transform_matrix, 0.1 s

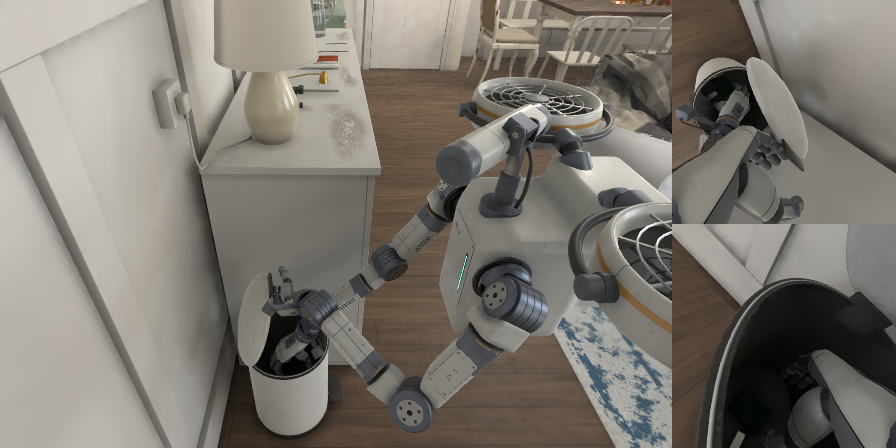R 479 -85 236, -15 -1 -99, 97 19 -15, 71, tips 15 4 124, 21 90 126, 4 90 125, -12 90 121, -28 92 108. L 502 -93 608, 34 -94 3, -25 -6 96, 50, tips 15 -14 125, 21 -79 126, 4 -79 125, -12 -80 122, -27 -82 109. Camera 384 665 1360, -2 -80 -60, -100 2 2
right matrix: -0.193 0.970 -0.149 0.479 0.981 0.193 -0.013 -0.085 0.016 -0.148 -0.989 0.236; gripper: 0.071; thumb: 0.015 0.004 0.124; index: 0.021 0.090 0.126; middle: 0.004 0.090 0.125; ring: -0.012 0.090 0.121; little: -0.028 0.092 0.108
left matrix: 0.905 -0.255 0.340 0.502 0.335 -0.065 -0.940 -0.093 0.261 0.965 0.027 0.608; gripper: 0.050; thumb: 0.015 -0.014 0.125; index: 0.021 -0.079 0.126; middle: 0.004 -0.079 0.125; ring: -0.012 -0.080 0.122; little: -0.027 -0.082 0.109

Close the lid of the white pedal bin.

right matrix: -0.234 0.970 -0.073 0.487 0.966 0.224 -0.127 -0.068 -0.106 -0.100 -0.989 0.255; gripper: 0.070; index: 0.021 0.089 0.126; middle: 0.004 0.089 0.125
left matrix: 0.905 -0.255 0.340 0.502 0.335 -0.065 -0.940 -0.093 0.262 0.965 0.027 0.608; index: 0.021 -0.080 0.126
